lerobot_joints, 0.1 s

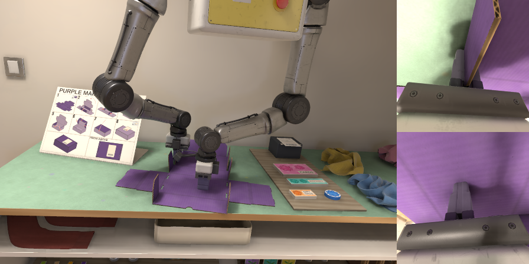R joints 0 4 -95 81 -1 -77 25, 13 74 15, 1 0 -100, 94 -35 1, 0. L joints 4 26 -59 92 16 -72 36, 256 127 23, 1 0 -100, -35 -94 0, 2. Torso joints 752. Base. Camera -795 321 466, 93 -25 -29, -24 -97 7
{"right_j1.pos": 0.0, "right_j2.pos": 4.5, "right_j3.pos": -94.8, "right_j4.pos": 80.9, "right_j5.pos": -0.7, "right_j6.pos": -76.6, "right_j7.pos": 25.4, "right_grip.pos": 0, "left_j1.pos": 3.6, "left_j2.pos": 25.9, "left_j3.pos": -59.4, "left_j4.pos": 92.5, "left_j5.pos": 16.2, "left_j6.pos": -71.7, "left_j7.pos": 35.8, "left_grip.pos": 3, "t1.pos": 752.4, "forward.pos": 0.0, "left.pos": 0.0, "turn_left.pos": 0.0}

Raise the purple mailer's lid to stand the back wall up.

{"right_j1.pos": -0.3, "right_j2.pos": 3.9, "right_j3.pos": -95.0, "right_j4.pos": 79.1, "right_j5.pos": -0.6, "right_j6.pos": -75.3, "right_j7.pos": 25.4, "right_grip.pos": 0, "left_j1.pos": 1.3, "left_j2.pos": 28.4, "left_j3.pos": -58.9, "left_j4.pos": 98.6, "left_j5.pos": 12.6, "left_j6.pos": -71.0, "left_j7.pos": 38.5, "left_grip.pos": 0, "t1.pos": 751.5, "forward.pos": 0.1, "left.pos": 0.2, "turn_left.pos": 0.0}
